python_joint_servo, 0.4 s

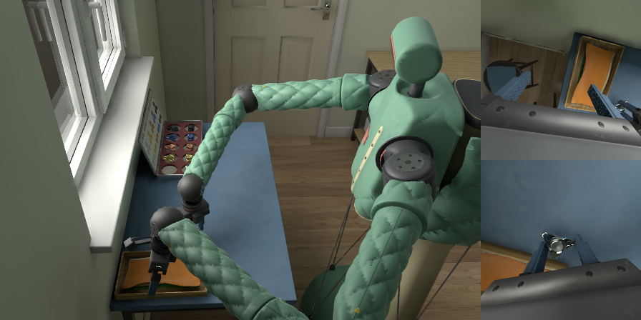R joints 76 13 -94 92 75 -83 127, 717 158 49, 1 0 -100, -72 -70 0, 51. L joints 73 71 -74 111 73 -81 51, 748 475 212, 26 5 -97, 20 -98 0, 110. Torso joints 634. Base. Camera 427 1175 1217, 10 -77 -63, -99 -14 2
right.servo_j([1.329, 0.227, -1.646, 1.608, 1.314, -1.446, 2.208])
right.gripper.move(0.051)
left.servo_j([1.274, 1.245, -1.297, 1.934, 1.268, -1.420, 0.885])
left.gripper.move(0.110)
torso.move(0.634)
base.move(0.000, 0.000, 0.000)

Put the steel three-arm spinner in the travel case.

right.servo_j([1.368, 0.304, -1.638, 1.631, 1.355, -1.451, 2.089])
right.gripper.move(0.041)
